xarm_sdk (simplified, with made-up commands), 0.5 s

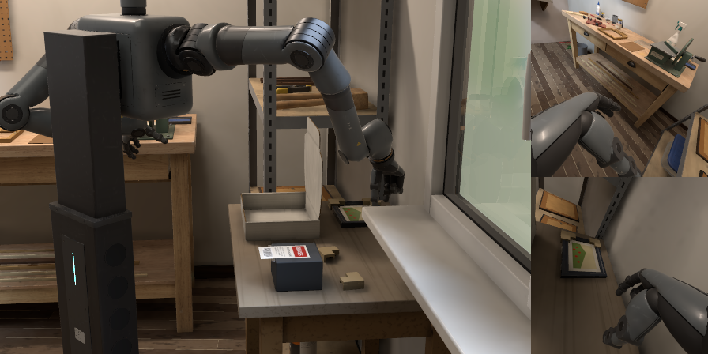R 488 -473 125, -4 3 -100, 99 11 -4, 42, tips 16 7 124, 27 85 125, 6 44 74, -13 40 67. L 299 296 188, 74 -1 -68, 26 -92 30, 96, tips 17 13 122, 29 -106 123, 6 -107 125, -18 -107 121. Base. Camera -1018 -1499 699, 69 67 -27, 70 -72 0
right.set_servo_cartesian([488.4, -473.5, 124.9, -177.8, -1.8, 96.1])
right.set_gripper_position(368)
right.move_thumb(16.4, 6.6, 124.1)
right.move_index(27.1, 85.5, 125.3)
right.move_middle(5.6, 43.8, 74.5)
right.move_ring(-13.1, 40.4, 66.5)
left.set_servo_cartesian([298.6, 296.0, 188.4, 156.2, -42.3, 32.2])
left.set_gripper_position(850)
left.move_thumb(16.8, 12.6, 122.0)
left.move_index(29.1, -106.0, 123.5)
left.move_middle(5.6, -106.9, 124.6)
left.move_ring(-18.0, -107.0, 121.0)
base.move(0.0, 0.0, 0.0)

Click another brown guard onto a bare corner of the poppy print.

right.set_servo_cartesian([415.7, -450.8, 72.2, -173.7, -5.5, 82.4])
right.set_gripper_position(371)
right.move_thumb(16.5, 6.4, 124.1)
right.move_index(26.9, 85.7, 125.3)
right.move_middle(5.6, 43.8, 74.6)
right.move_ring(-13.1, 40.4, 66.6)
left.set_servo_cartesian([297.8, 296.6, 188.4, 156.1, -42.3, 32.4])
